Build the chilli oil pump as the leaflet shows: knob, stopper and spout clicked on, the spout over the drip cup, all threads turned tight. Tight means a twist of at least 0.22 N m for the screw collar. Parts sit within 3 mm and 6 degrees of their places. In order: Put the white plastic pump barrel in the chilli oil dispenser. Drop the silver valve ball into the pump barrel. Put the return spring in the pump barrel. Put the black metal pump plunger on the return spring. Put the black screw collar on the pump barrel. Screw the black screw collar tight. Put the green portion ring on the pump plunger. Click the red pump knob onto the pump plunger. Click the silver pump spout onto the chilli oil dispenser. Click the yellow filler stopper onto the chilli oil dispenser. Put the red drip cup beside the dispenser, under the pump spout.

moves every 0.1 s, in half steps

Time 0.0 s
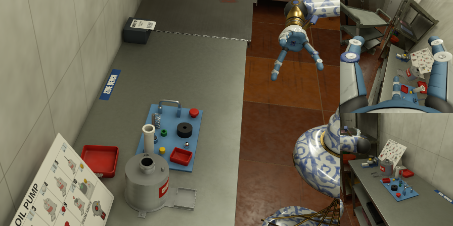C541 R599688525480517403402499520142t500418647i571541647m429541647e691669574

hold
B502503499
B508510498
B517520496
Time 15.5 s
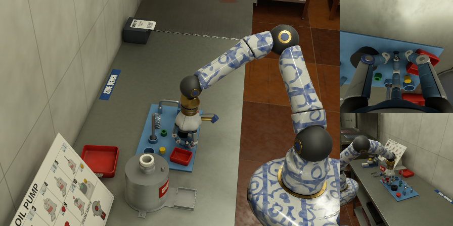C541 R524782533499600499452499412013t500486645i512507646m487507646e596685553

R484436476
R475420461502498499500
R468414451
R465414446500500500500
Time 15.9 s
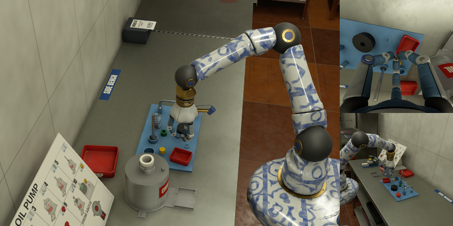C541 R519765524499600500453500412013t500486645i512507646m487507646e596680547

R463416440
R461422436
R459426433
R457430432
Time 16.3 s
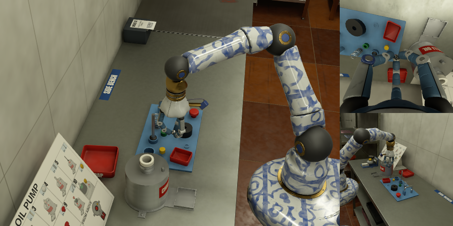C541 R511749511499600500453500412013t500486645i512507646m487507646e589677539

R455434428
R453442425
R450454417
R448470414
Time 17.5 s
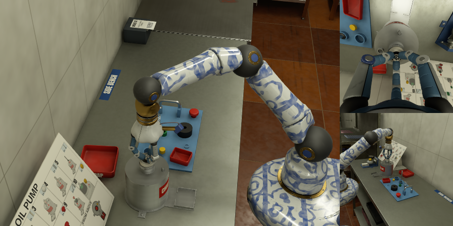C541 R492746479500600500453500412013t500486645i512507646m487507646e563684521

hold
hold
R500500500t500504498i494497497m506496497
Rt500499500i499500500m501500500
Ri501500500m499501500
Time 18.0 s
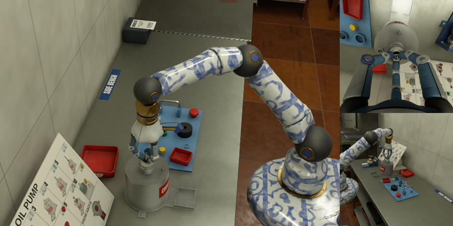C541 R492746479499600500453500412015t500484646i513507646m486507646e563684522

Rt500499500i501501500m499501500
hold
hold
hold
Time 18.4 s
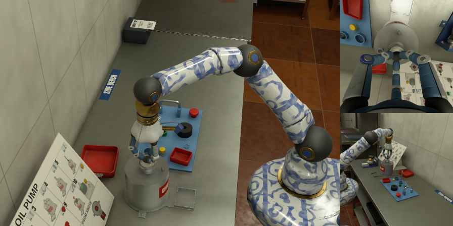C541 R492746479499600500453500412016t500484646i514508646m485508646e563684522

hold
hold
Rt500499500i502501500m499501500
Rt500498501
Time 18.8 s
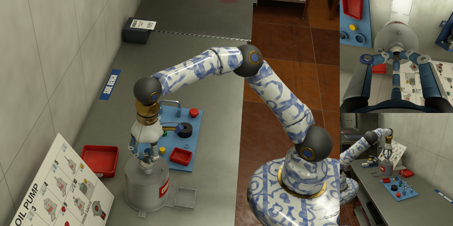C541 R492746479499600500453500412018t500483646i514509646m485508646e563684522

hold
Ri502501501
R500492500
R501474502t500499500e506490488
R502462519501504502500t500494500i505503500m495503500
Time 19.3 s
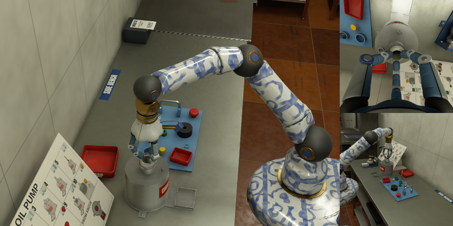C541 R492743479500600500453499412021t500482646i516510647m484509646e564684521

R506462550503508505500t500489500i509505500m491506501
R508472582503512507500
R509486604502516510500
R508496611503518512500
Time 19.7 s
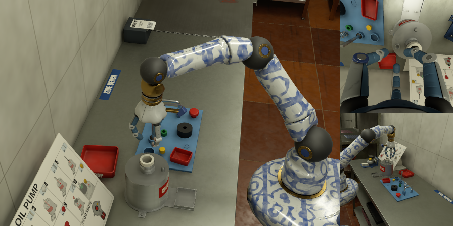C541 R493738495494600502445498416040t500471646i524514647m476514647e572679526

R510502615504520514500m499500500
R512506614504520514500
R512508614503518512500e553486533
R510510615503518512500e549490528
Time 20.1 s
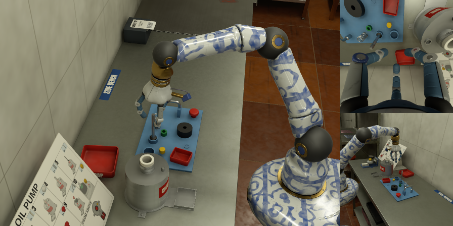C541 R495739519485599505435494425042t500471646i525515647m475514647e584676535

R509516613504520514500
R511524612504520514500
R511534608504518514500
R509550598503518512500
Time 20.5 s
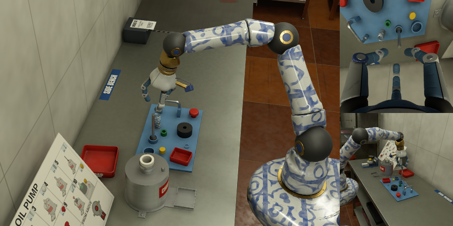C541 R496744543476597510425488434042t500471646i525515647m475514647e593677541

R508572582503520512500
R506582559503518512500
R505578533502512510500
R502564514503506505500
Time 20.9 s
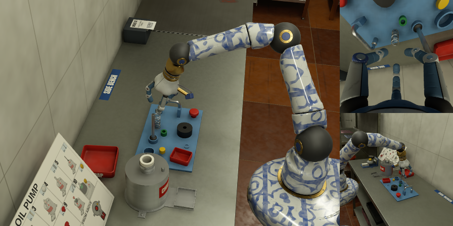C541 R497760557471595514419483444042t500471646i525515647m475514647e595680547

R500542504
R500522500
R502508499
hold
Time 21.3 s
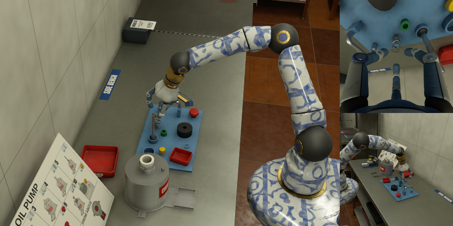C541 R497766557470594515419483444042t500471646i525515647m475514647e594681548

R500500500
hold
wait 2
R498510501
R498522501e493502499
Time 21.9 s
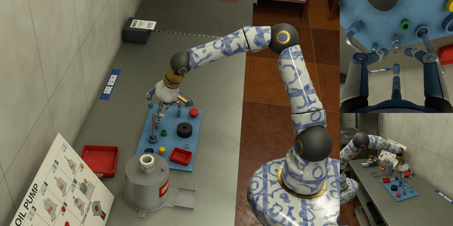C541 R497767557470594515419483444042t500471646i525515647m475514647e594682548

R498532501499500503500
R500536500t500502500i498498500m503498500
R500532500t500505500i496497500m505497500
R498520501i496497500
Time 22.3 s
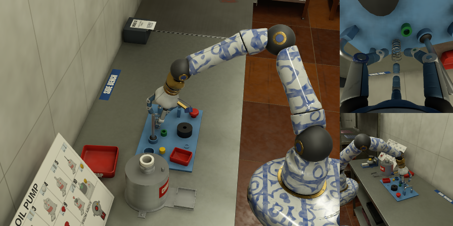C541 R497774557469594515419482444037t500473646i524513647m477513647e592683549

R500510500t500505500i495498500m505497500
Rt500505500i495498500
Rt500501500i497499499m503498499
Rt500505498i493496497m507496497
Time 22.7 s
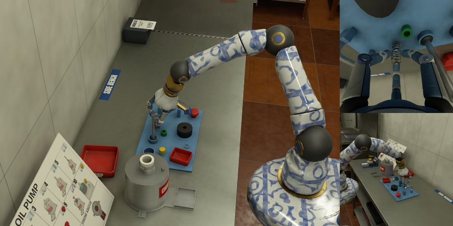C541 R497775557469594515419482444026t500478646i518511647m482510647e592684549

Rt500503500i497498500m502499500
Rt500503499i497498499m504498498
Rt500506498i492495497m508495496
Rt500509496i488493493m513492493
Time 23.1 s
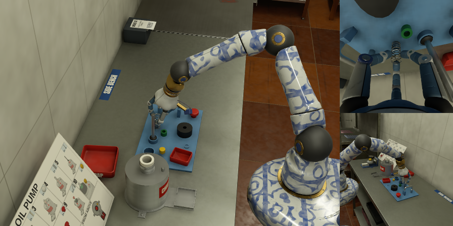C541 R497775557469594515419482444021t500480646i516509646m485509646e592684549

Rt500509496m512493494
hold
hold
R500480500
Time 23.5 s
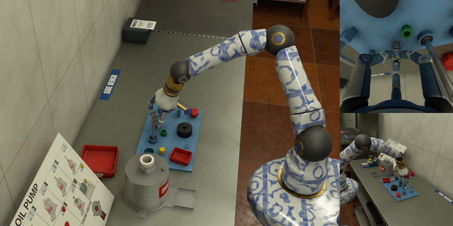C541 R497775557469594515419482444019t500481646i515509645m486508645e592684549

R500456500
R503428492500498500500
R507408481499494498500
R514404460498488496500
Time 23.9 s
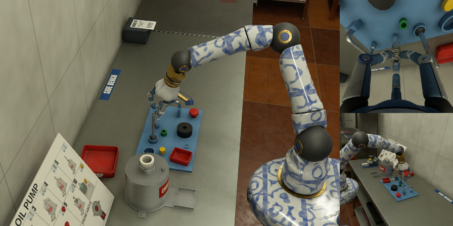C541 R498761556469594514420482443019t500481646i515509645m486508645e596679547

R519412442500482496500
R520422426500478496500
R518428416499478494500
R515436409497478495500
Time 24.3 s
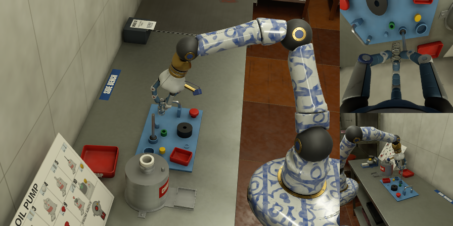C541 R501746543470595511427484433019t500481646i515509645m486508645e602673540

R510442405497478495500
R505450403497478495500
R496454398497478495500
R488462395499478494500
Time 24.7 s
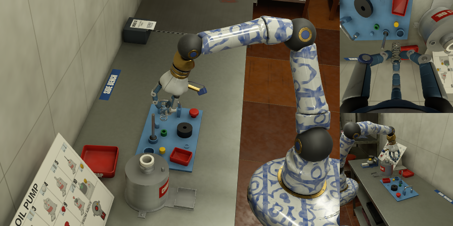C541 R503733520472596505439486422019t500481646i515509645m486508645e601669534

R481468394499480494500
R475474395497480495500
R468482396497478495500
R463492398498478496500
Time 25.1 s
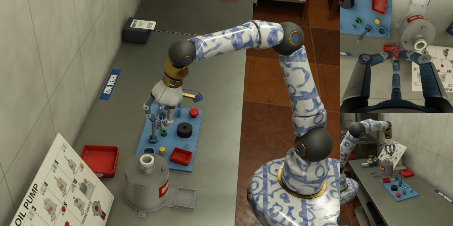C541 R499727498476597500452488413019t500481646i515509645m486508645e589670528

R461502403498480496500
R467516421498486496500
R475528443499492498500t500509496i490493495m510495495
R485528469
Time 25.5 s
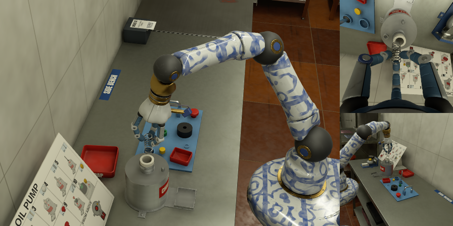C541 R492730481480598497461489409019t500481646i515509645m486508645e576675523

R495520489
R499510498
hold
hold
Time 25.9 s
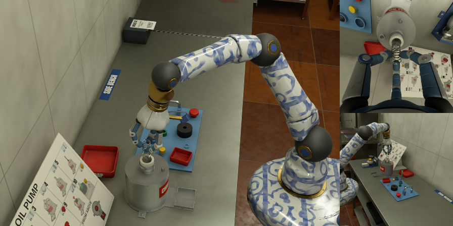C541 R491733479479598497461489409019t500481646i516509645m486508645e575675523

hold
R503510501501498502500
R504524500502498504500
R502540499e504498500
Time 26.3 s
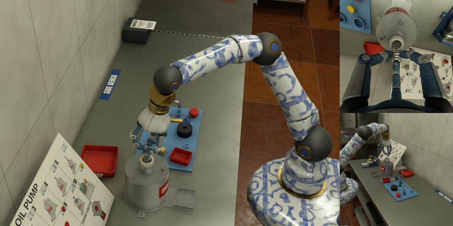C541 R492736479478597498462489408019t500481646i516509645m486508645e575675524

R500550500
R500544500
R501528502t500507497i492495496m507496497
R503514501t500502499i497498499m503499499
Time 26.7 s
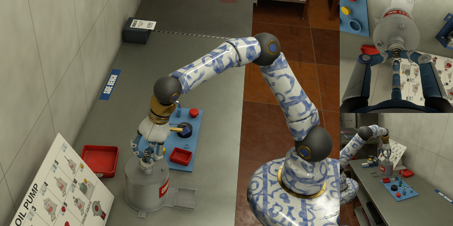C541 R492745479478597498462489408020t500481646i516509645m486508645e575676524

R500504500t500499500i501500500m499500500
Rt500499500i501501500m499501500
Rt500499500i501501500m499501500
hold
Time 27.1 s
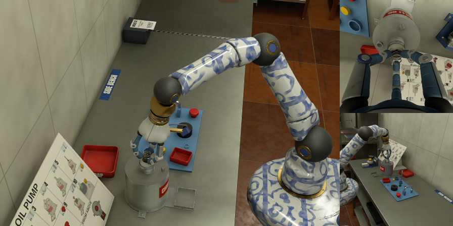C541 R492745479478597498462489408024t500479646i517510646m484509646e575676524

hold
hold
Ri501501500m497501500
Rt500499500i502501500
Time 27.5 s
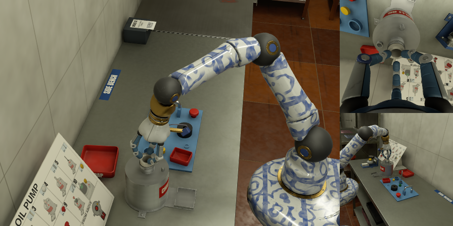C541 R492745479478597498462489408025t500479646i518510646m483510646e575676524

Rm497502501
R501490502502502499500t500499501
R499474503i501501501
R500462520500506500500t500501500i499499500m502499500
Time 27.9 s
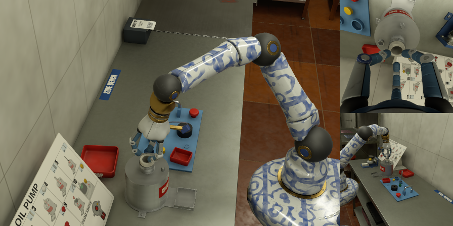C541 R492741480478598499461490408029t500477647i520511646m481511647e575676524

R502458552501512502500t500505498i494496498m507496497
R505462582501518502500t500501500i499499500m500499500
R507474599499522503500
R507488608499524503500i502502501
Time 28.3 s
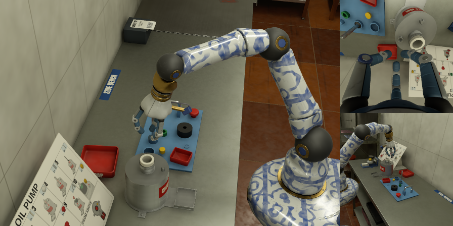C541 R492735498476597501449488415025t500479646i518510646m482510646e582673527

R506498612501524502500
R506508610501524502500
R507518608502524504500
R508526607502524504500e525502524
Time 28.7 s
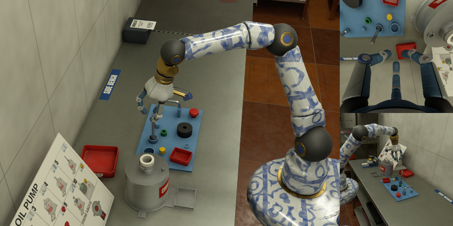C541 R493737521475597506435487425026t500479647i518511646m482510646e589673534

R508534602501522502500e518506525
R506542588499520503500e511510524
R505546566501514502500
R504540540501508502500
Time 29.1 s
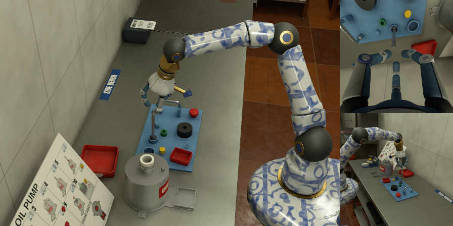C541 R494746538474596509426486434026t500479647i518511646m482510646e591675539

R501528517
R500514504
hold
hold
hold
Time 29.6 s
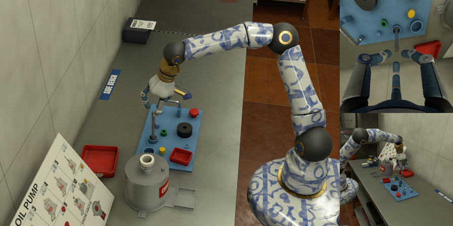C541 R494749539474596509426486434026t500479647i518511646m482510646e592676540

R499512498
R499524498
R500534500
R500538500500502500500t500503500i498499500m502499500
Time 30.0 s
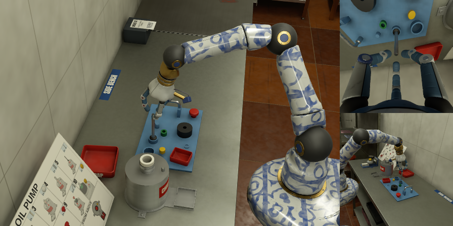C541 R494752539474596509426486434026t500479647i518511646m482510646e591677541

R500532500t500505500i496498500m504498500
R499520498t500505500m504498500
R500510500t500505500i496497500m504498500
Rt500504500i496497500m504498500
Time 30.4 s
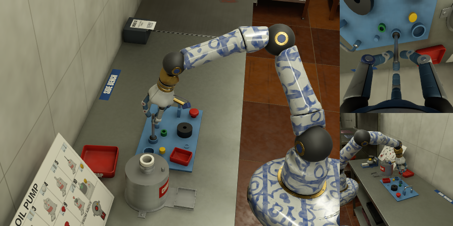C541 R494758539474596509425486435017t500484647i514509646m485508647e590678542

Rt500503499i497498499m504498499
Rt500509496i490494494m511494494
Rt500502500i497498500m503498500
Rt500507497i492495496m508495496
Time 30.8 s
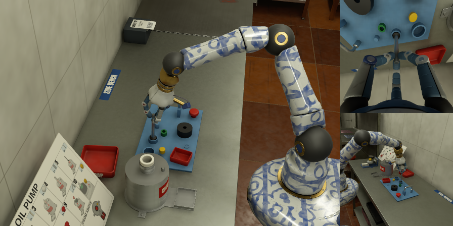C541 R494758539474596509425486435009t500488646i511506645m489506646e590679542

Rt500514492i483490489m517490489
Rt500520488i476486482m525486481
Ri477487483m524486482
Rt500518489
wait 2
R500478500
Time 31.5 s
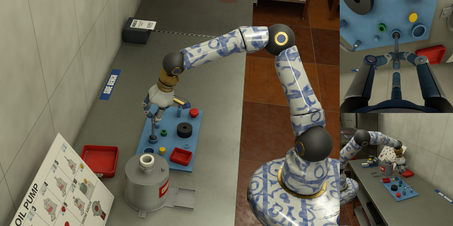C541 R494758539474596509425486435006t500489645i510506645m490506645e590679542

R501454497500498500500
R501428488500494500500
R499408474499490498500
R497404453501486497500
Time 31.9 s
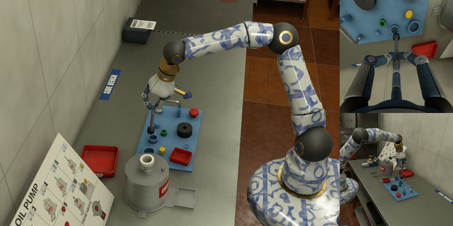C541 R494744536474596508428486432006t500489645i510506645m490506645e591676540

R497408433500482496500
R497416419500478496500
R497424415498478496500
R496432411498480496500
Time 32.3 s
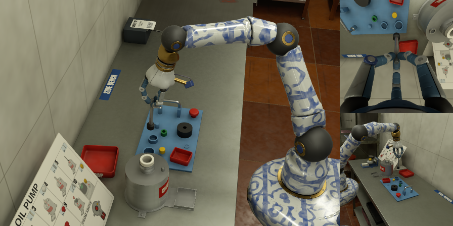C541 R494726520476597504438488422006t500489645i510506645m490506645e589673533

R495438405498480496500e472492460
R492446400500478496500e466494456
R493452397500478496500
R492466393498480496500
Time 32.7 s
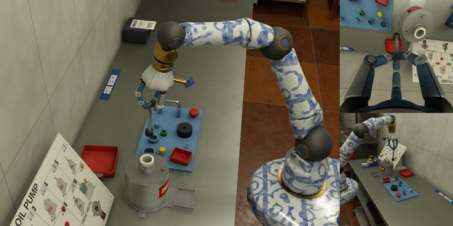C541 R493715502478598501449490415006t500489645i510506645m490506645e582672524

R491482396499480498500
R492502413499484498500
R494518436499490498500
R497524466
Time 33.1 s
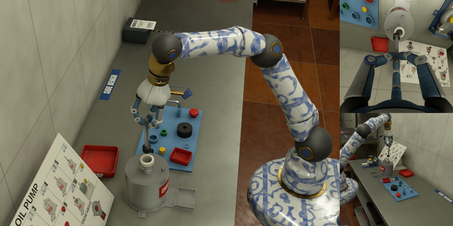C541 R492714481480598498461490409006t500489645i510506645m490506645e574674518

R499520489
R500510500
hold
hold
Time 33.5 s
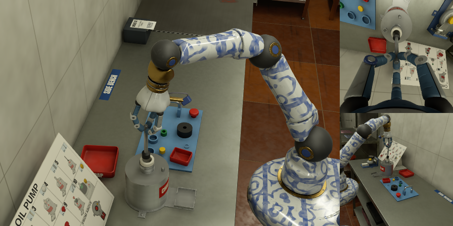C541 R492717479480598498461490408006t500489645i510506645m490506645e574674518

hold
hold
hold
R503510501
R504526503499500498500
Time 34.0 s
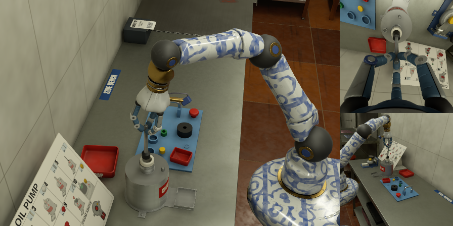C541 R492717479480598498461490408006t500489645i510506645m490506645e574674519

R504548503
R503568501
R501574502
R498570501e502506513
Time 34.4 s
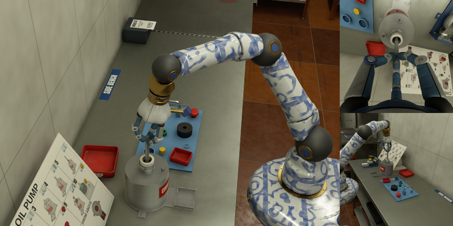C541 R492729479481598497461490409005t500490645i509506645m490506645e575675522

R498554501m522486483
R500536500
R500520500
R500508500
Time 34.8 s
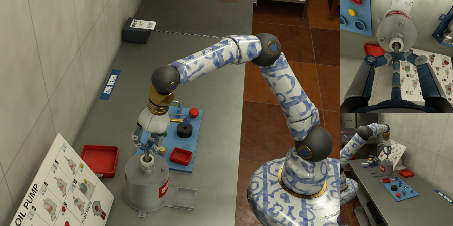C541 R492736479481598497461490409005t500490645i509506645m490506645e575675523

R500504500
R498498501t500513493i483489489m518489488
Rt500505498i494496497m506496497
Rt500499500i500501500m499500500
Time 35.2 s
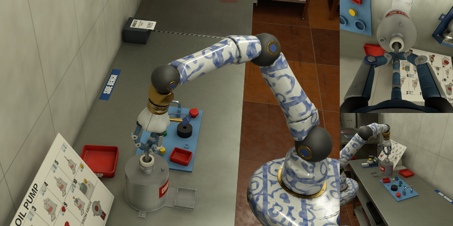C541 R492736480481598497461490409007t500489646i510506645m489506646e575676523

Ri501501500m499501500
Rt500499499m499501499
hold
Ri500500499
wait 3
R503482501t500492501i506503501m495503501
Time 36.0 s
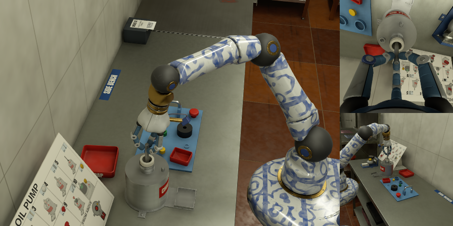C541 R492736480481598497461490409011t500487645i512507645m488507645e575676523

R504468505500498500500t500483501i512506501m489506501
R512466525500496500500t500480501i516509501m484509501
R519476549501492497500t500481501i518510501m483510501
R530492572502488495500t500483501i518510501m483510501
